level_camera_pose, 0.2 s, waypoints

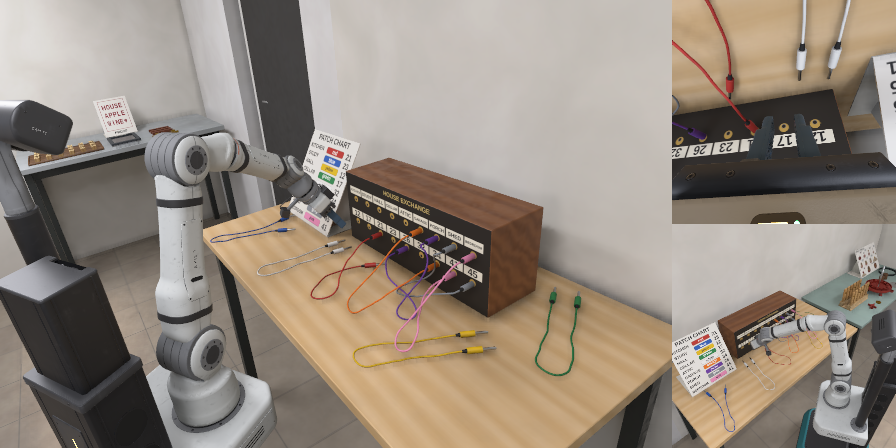R -51 562 1196, 53 82 22, -40 1 91, 24. Base. Camera 682, -5 43 90, 99 11 0
R487641549553582522460501591024 B500500500

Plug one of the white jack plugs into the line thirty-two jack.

R481646560552582526456500590024 B499500500
